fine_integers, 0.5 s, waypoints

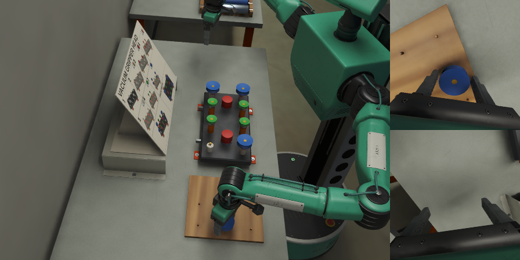R 401 -401 171, 0 0 -100, 61 79 0, 110. L 608 410 28, 0 1 -100, 81 59 0, 69. Base. Camera 945 1016 1151, -23 -65 -72, -96 28 5
40149,-40085,17062,-10053,-29735,57,10954,60794,40992,2789,-14174,-27967,-96,6901,0,0,0

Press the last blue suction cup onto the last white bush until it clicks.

40169,-40071,17060,-10052,-29731,39,11000,60729,40350,4196,-14172,-27970,-100,4601,0,-6,-3
